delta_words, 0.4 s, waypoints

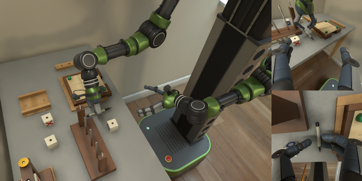R -95 777 542, 2 100 -3, -46 4 89, 24, tips 0 -21 129, 12 20 130, -12 19 130. L 119 710 568, -91 38 19, 21 0 98, 126, tips 0 75 145, 12 -74 147, -12 -74 147. Base. Camera 1619, 9 75 65, 99 -11 0

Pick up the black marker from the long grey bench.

R left 1 down 44 near 1 tipaway 0 close 1t500500500i500500500m500500500 L right 0 B500500500
